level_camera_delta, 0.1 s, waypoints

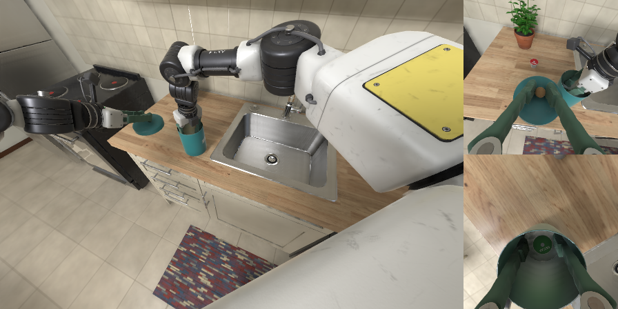R -183 485 511, -14 98 16, 74 0 68, 50. L -318 344 466, 30 57 76, 93 0 -37, 19. Camera 554, 0 77 64, 100 0 0

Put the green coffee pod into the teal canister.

R504457496504500505500 L500500500500500500481
